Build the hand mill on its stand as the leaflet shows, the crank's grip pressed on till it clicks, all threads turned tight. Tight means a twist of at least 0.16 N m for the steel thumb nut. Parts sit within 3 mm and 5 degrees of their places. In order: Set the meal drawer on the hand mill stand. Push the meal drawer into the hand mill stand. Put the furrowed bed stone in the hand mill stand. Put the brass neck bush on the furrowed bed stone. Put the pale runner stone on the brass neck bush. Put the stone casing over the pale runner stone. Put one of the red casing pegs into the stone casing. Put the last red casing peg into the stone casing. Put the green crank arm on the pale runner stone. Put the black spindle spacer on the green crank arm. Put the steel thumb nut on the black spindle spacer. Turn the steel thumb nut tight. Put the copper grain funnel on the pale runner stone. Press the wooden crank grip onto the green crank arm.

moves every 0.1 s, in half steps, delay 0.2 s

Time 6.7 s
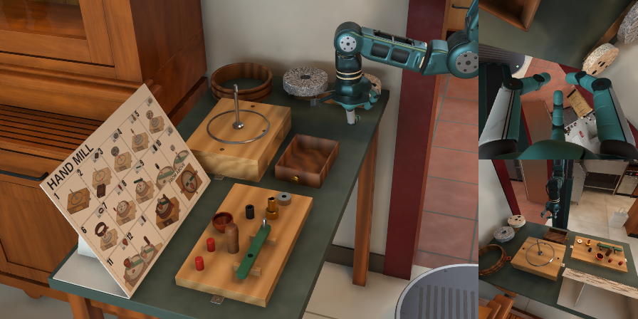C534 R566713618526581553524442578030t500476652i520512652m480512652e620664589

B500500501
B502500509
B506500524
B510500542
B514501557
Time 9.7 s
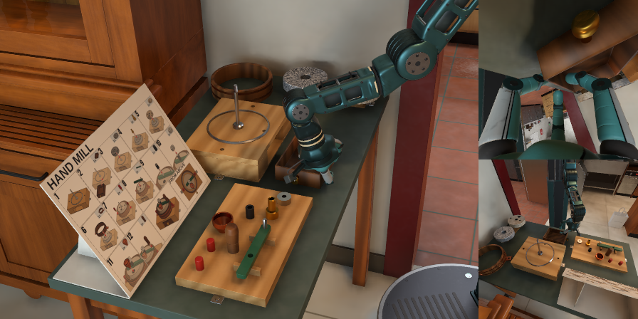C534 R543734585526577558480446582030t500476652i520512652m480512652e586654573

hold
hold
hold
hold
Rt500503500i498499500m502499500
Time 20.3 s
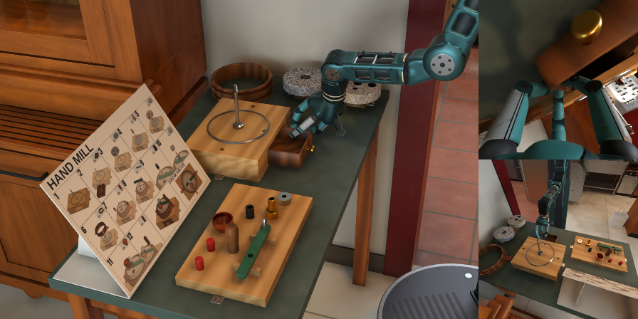C534 R525734627434573517425435485000t500494649i511506651m496503651e608664588

hold
R502498500
Rt500522484i466480470m531482469
R502500500t500515490i473485479m523487479
Rt500499499i491495494m504498495
Rt500488503i504503500m489506501
Rt500487503i506504501m488507502
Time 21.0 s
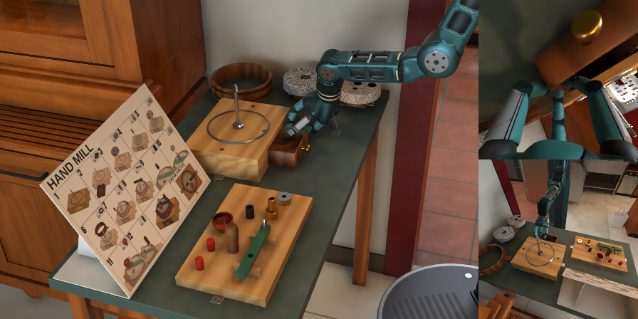C534 R523734628434573517425435485000t500493649i511506651m495503651e606663589

Rt500488503i506504501m489507502
Rt500494501
Rt500499501i502501501m496502501
R500496500t500501500i499500500
R509482495m497502501
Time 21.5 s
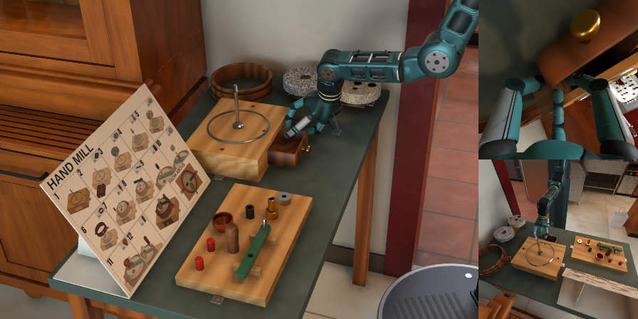C534 R523734628434573517425435485023t500479652i518510652m485509651e606663589

R522468490502500500500m497502501
R549468476510498504500m499501501
R571480464517498507500m501500500
R579508453523498510500
R565532451523496510500
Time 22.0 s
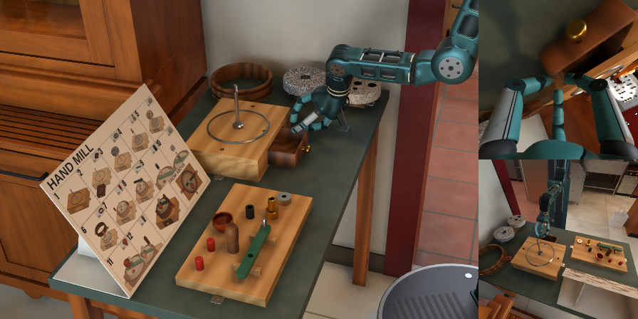C534 R530729625432571519426435482024t500480652i517510653m481511653e613665586

R529544464515496507500
R491538484
R463522504
R453510514
R448500519
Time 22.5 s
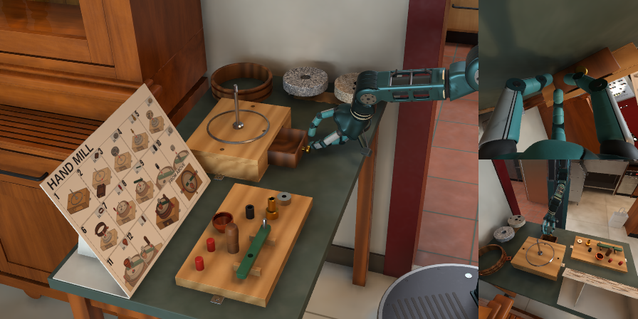C534 R538736617428564527431434472023t500480652i517510652m483510653e629667579

R446498519
R450498518
R456500517
R467500513
R476500508
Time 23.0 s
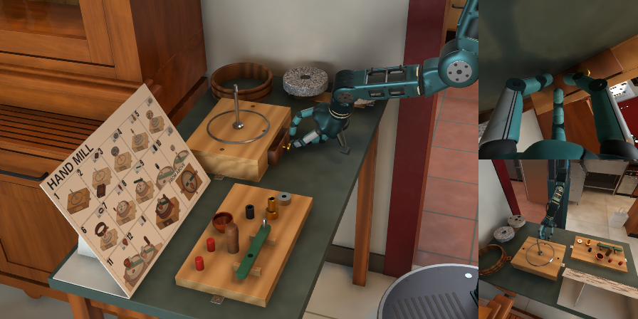C534 R525736622428564527431434472022t500480652i517510652m483510652e615666583

R489500504
hold
hold
hold
R504490499m499501501
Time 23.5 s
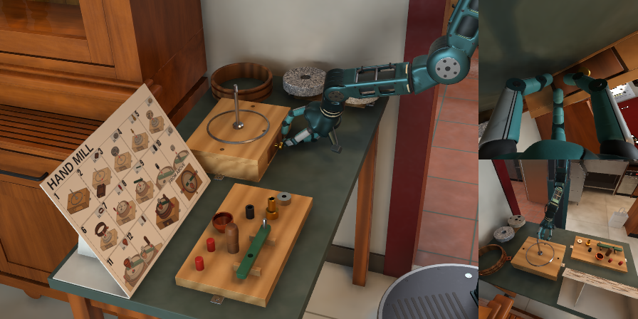C534 R521736623428564527431434472022t500480652i517510652m484509652e610664585

R507480497
R511474496
R511474498498502500500t500497500i503502500m498501500
R510476500492508501500t500492500i508505500m493504499
R507476505484516501500t500486500i512507500m488507499
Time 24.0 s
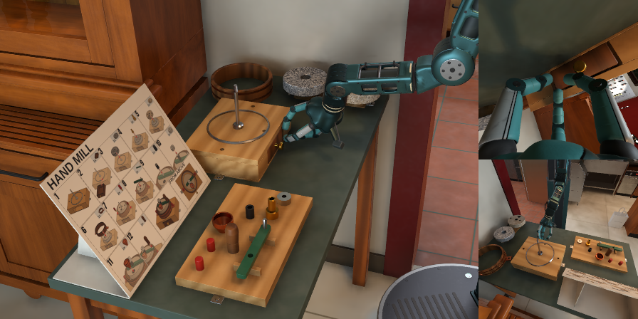C534 R523732623428564526430434472023t500480652i517510652m482510653e612665584

R507478509475526504500t500483500i515509500m485509500
R506478513467534504500t500482500i516509500m484509500
R507480516463538504500t500482500i517510500m483510500
R507480517459544503500t500482500i517510500m483510500
R507482519457548505500t500482500i517510500m483510500
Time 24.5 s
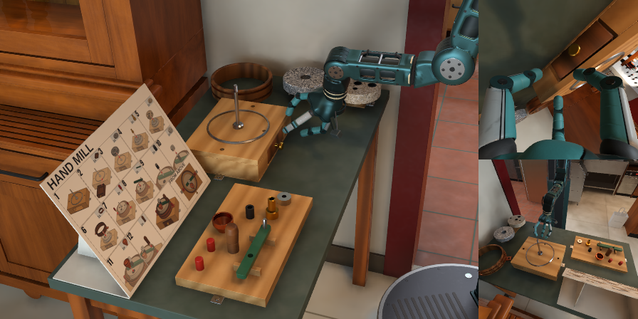C534 R525726625432568528429429502063t500459652i534520652m466520653e613665585

R506480521456550507500t500482500i517510500m483510500
R508482522457552505500t500482500i516509500m484509500
R508482522457554505500t500482500i516509500m484509500
R506482523457554505500t500482500i516509500m484509500
R506482523457554503500
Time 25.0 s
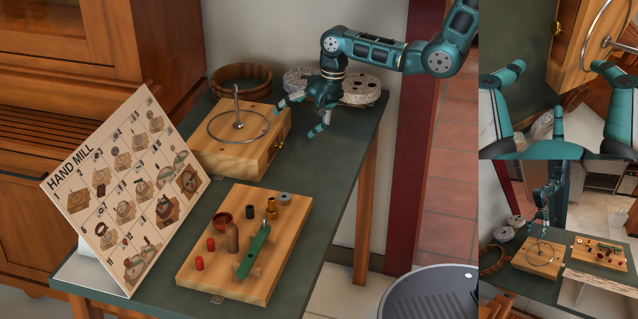C534 R527721630442577528446438557121t500431653i559534653m441534653e609663590

R506482523457556501500
R508484524459558501500
R508484522462558499500
R506482521464556498500
R506482523466556496500
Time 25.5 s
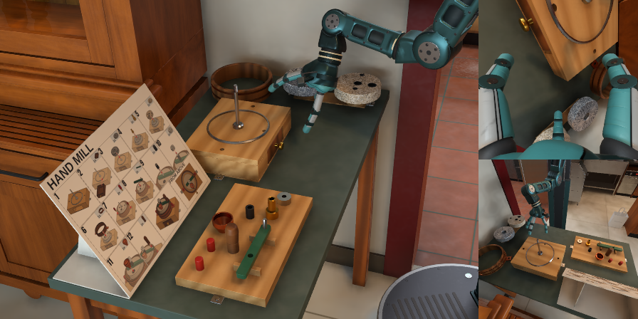C534 R530717636454586523488468594148t500416653i573542653m427542653e606661597

R508484524467558494500
R506484523469558491500
R506484521471556489500
R506484521474556487500
R508484522474556485500
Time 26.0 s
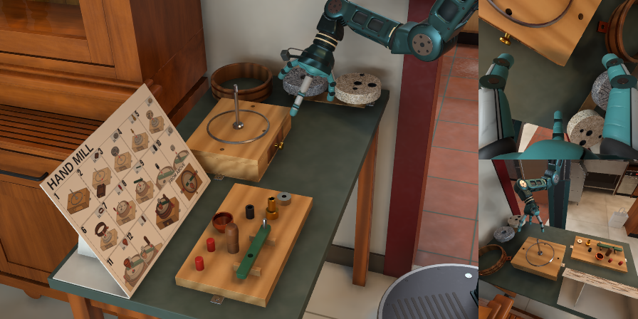C534 R532713642470594516537496593148t500416653i573542653m427542653e604659603

R506484521477556482500
R506482523477556480500
R506484521479556478500
R504484521484552477500
R502490513491532484500
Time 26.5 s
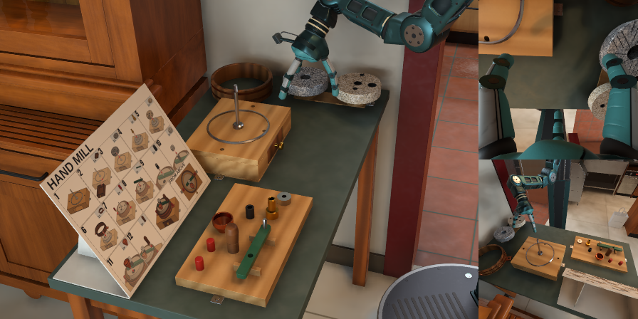C534 R534709647490599505578504563148t500416653i573542653m427542653e600656608

hold
hold
hold
hold
hold
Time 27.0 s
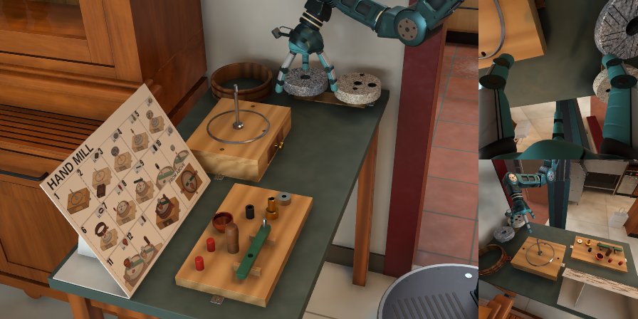C534 R535707649500600500589500546148t500416653i573542653m427542653e597653611

B508500500
B522500499
B537500498
B549500498
B557500498
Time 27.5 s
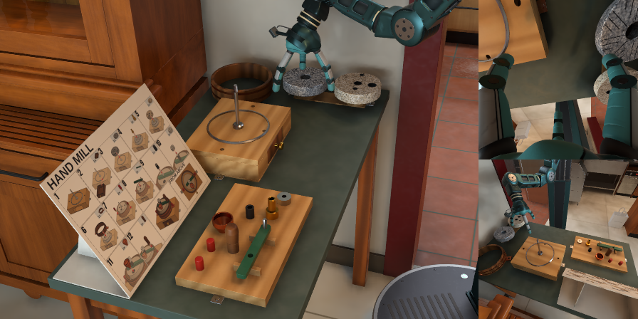C534 R531706649499600500589501546148t500416653i573542653m427542653e594653611

B561500498
B560500497
B553500497
B543500497
B529500498
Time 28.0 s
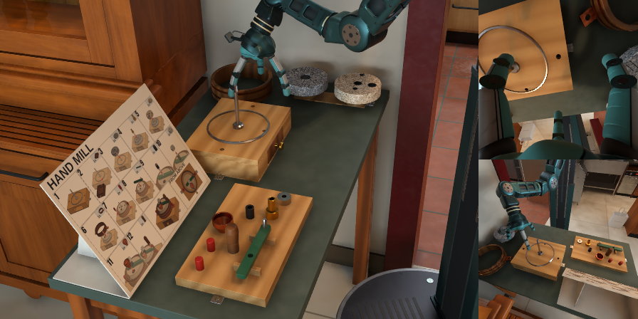C534 R500707647500600500589500545148t500416653i573542653m427542653e566653608

B515500499
B503500494
B499500481
R508496501 B499500464
B500500448
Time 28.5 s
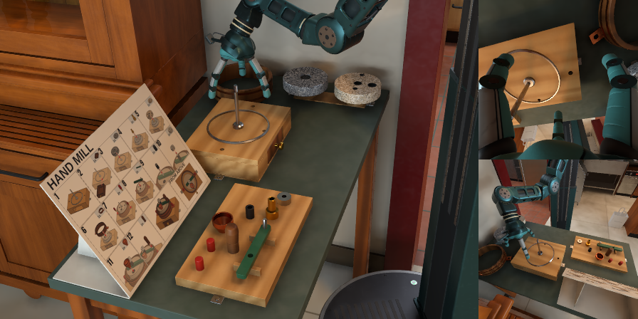C534 R492707648500600500590500543148t500416653i573542653m427542653e553653607

R498502502 B500500437
R498502502 B500500430
B500500427
B500500426
B500500430
